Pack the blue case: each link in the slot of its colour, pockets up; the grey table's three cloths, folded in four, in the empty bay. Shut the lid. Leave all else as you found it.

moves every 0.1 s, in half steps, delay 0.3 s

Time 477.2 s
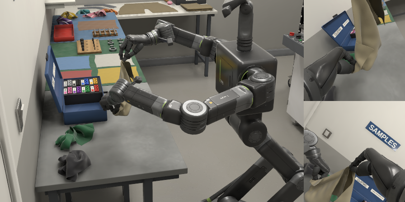C526 R467646658440574470434433467000t514542624i523544623m507551627r490543556l478541551e513644758 L458698635512594531568515428000t509451622i523456623m508444630r490457556l478458551e534667563

hold
hold
hold
hold
hold
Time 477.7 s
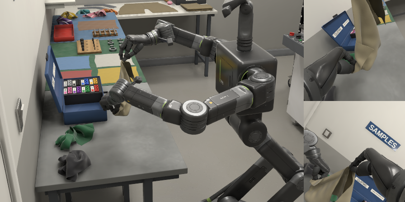C526 R467646658440574470434433467000t514542624i523544623m507551627r490543556l478541551e513644758 L458698635512594531568515428000t509451622i523456623m508444630r490457556l478458551e534667563

hold
hold
hold
hold
hold
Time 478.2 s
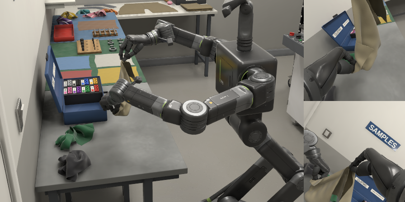C526 R467646658440574470434433467000t514542624i523544623m507551627r490543556l478541551e513644758 L458698635512594531568515428000t509451622i523456623m508444630r490457556l478458551e534667563

R504498500 L502496500
R514506499502502496500 L500496502498496500500
R524516497504502490500 L496494504496492502500
R538526496507504484500 L492494506494488502500
R548534496509506478500 L488490505492486502500
